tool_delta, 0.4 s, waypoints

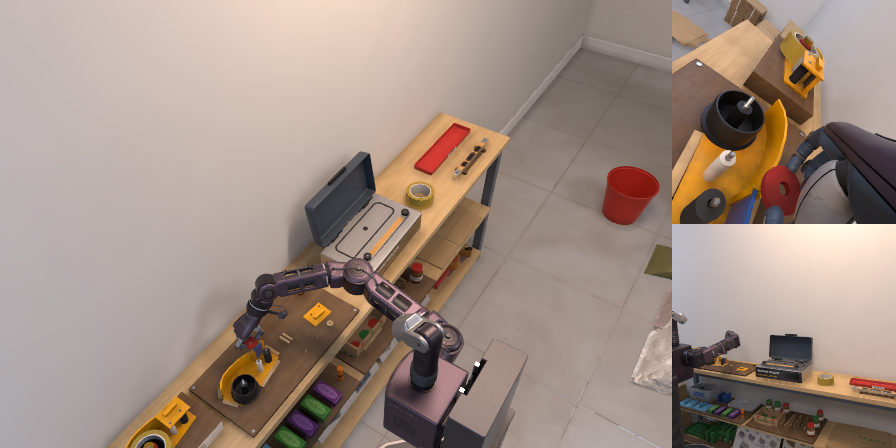R -304 1514 982, 1 100 1, -75 1 -66, 20, tips 13 16 91, 14 61 91, 6 38 53, -8 35 48, -18 34 43. Base. Camera 2390, -2 72 70, 100 3 0

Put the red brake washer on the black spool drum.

R566573498500500503485t501506498i501494498r500500500l500500500 B500500500
